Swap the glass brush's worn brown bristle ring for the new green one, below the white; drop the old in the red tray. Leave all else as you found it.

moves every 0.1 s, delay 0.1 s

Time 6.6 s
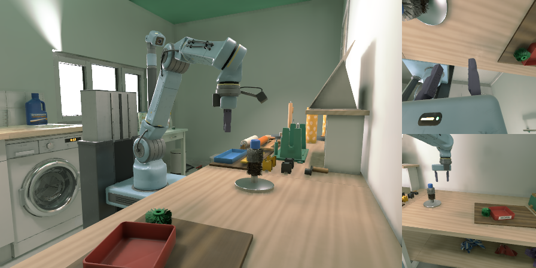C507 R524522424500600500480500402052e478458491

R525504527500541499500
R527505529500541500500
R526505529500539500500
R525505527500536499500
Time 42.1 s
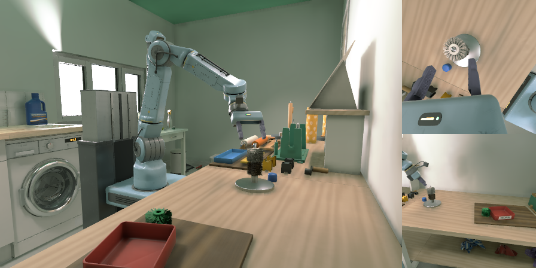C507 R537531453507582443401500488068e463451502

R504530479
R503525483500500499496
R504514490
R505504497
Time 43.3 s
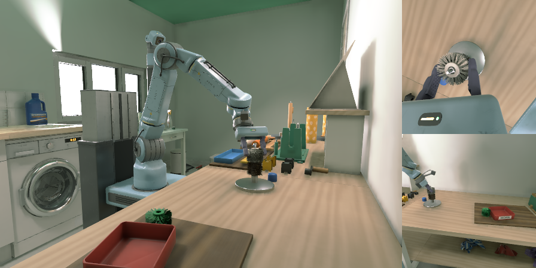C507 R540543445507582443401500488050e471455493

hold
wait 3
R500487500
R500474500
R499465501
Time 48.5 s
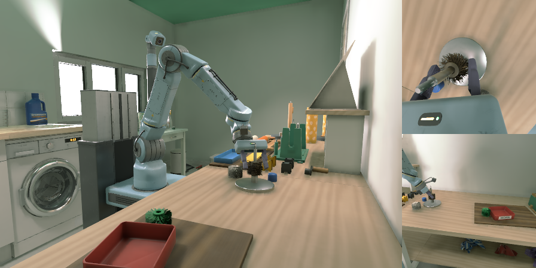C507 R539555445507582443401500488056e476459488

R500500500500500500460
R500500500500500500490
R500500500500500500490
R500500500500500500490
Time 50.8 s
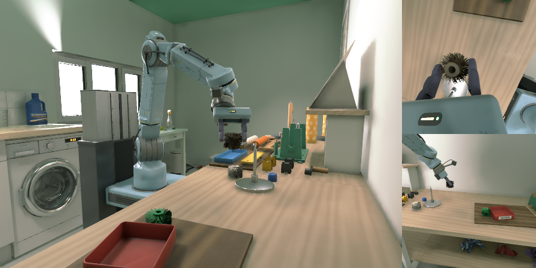C507 R516527413498582443400500504050e459453491

R467504457499506500500
R468504457499506500500
R469504458500506500500
R468505457500507500500
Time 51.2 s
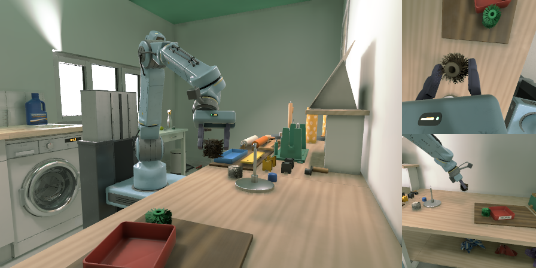C507 R500529391492582444401500514050e457457480

R467507457500507500500e492512471
R468509458499506500500
R468510458499506500500
R469513458500506500500
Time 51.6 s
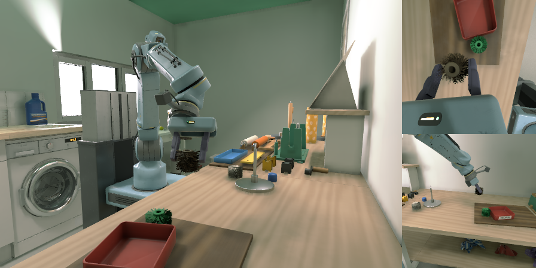C507 R485533372486582444403500525050e454463467

R470516459500505500500
R470519460500505500500
R472521462500505500500
R477519469499505500500
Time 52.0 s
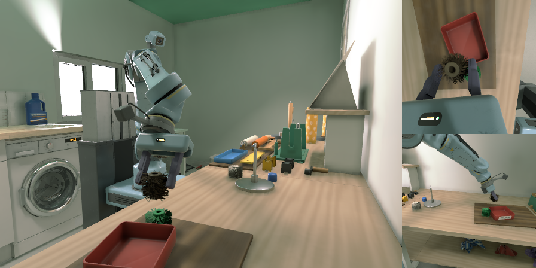C507 R472542354481582446405500532050e452473453

R482515476499504500500
R490508487
R497502496
hold
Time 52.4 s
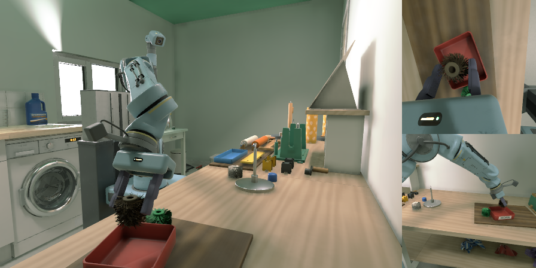C507 R467546347479582446407500536050e451477448

hold
R501517500
R502534500
R502538499
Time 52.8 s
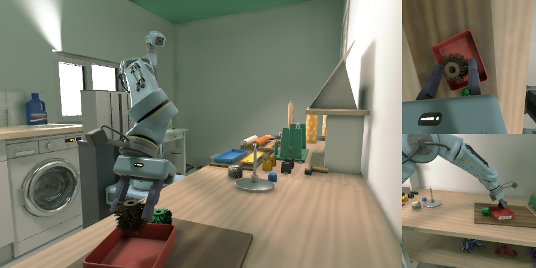C507 R468553347479582447407500536050e452479446

R501530500
R501517500
R501506500
hold
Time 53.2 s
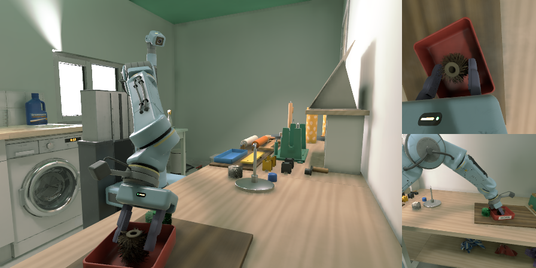C507 R468561347479582446407500536050e454482443

hold
R499500500500500500510
hold
hold
hold
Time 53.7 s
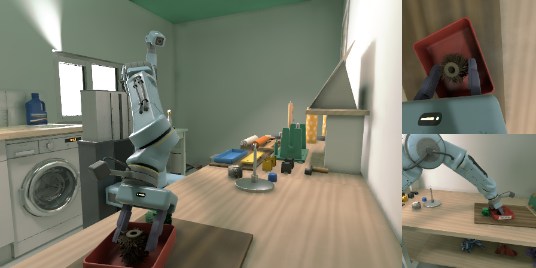C507 R468561347479582446407500536060e453482443

hold
hold
R502489508
R504477518500500500508
R508471530500499500500
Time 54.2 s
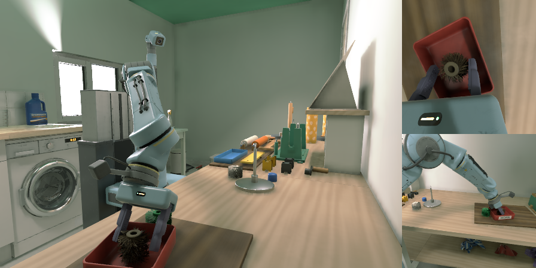C507 R468558349479582446407500536060e453478447

R510476537500497500500e496472532
R511486544500496500500
R510496547501496500500
R509500541501496500500
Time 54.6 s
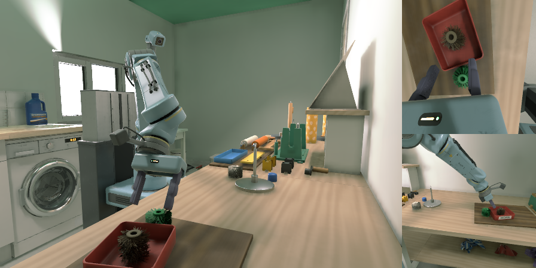C507 R473550367482582445405500531063e453466462

R506501531500496500500
R503502517
R501501506
hold
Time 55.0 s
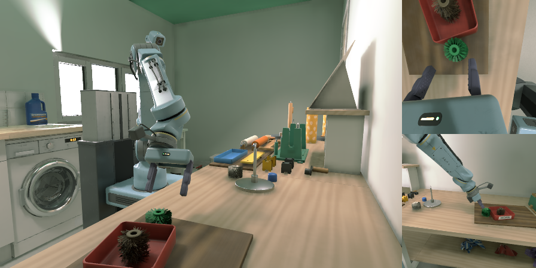C507 R475550378485582444404500527068e453462468

hold
R498513491501500500497
R495526482501500500494
R495531479
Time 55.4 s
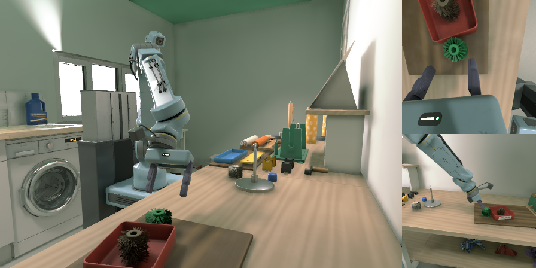C507 R474554376484582445404500527063e454465463

R497525483499500500496
R501514489
R504504495
R503500499500500500500
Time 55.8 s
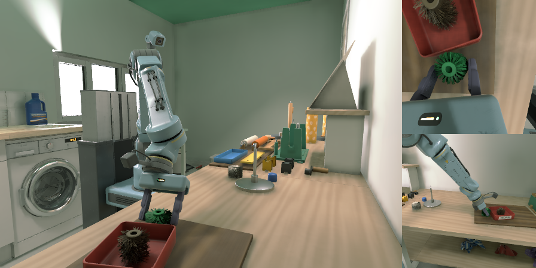C507 R473563369484582445404500527058e456470457

hold
hold
R500499500500500500460
R500499500500500500460
